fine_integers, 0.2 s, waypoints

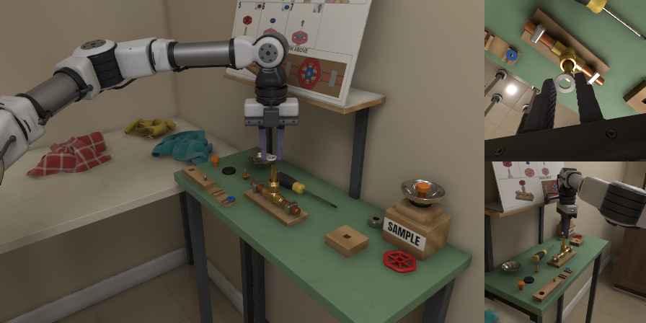R 773 -167 138, 0 0 -100, 61 -79 0, 23. Camera 161 -648 485, 66 62 -42, 67 -74 -4
77305,-16726,13829,29735,10124,-71,2314

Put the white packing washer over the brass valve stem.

77428,-17081,12830,29584,10312,-72,0
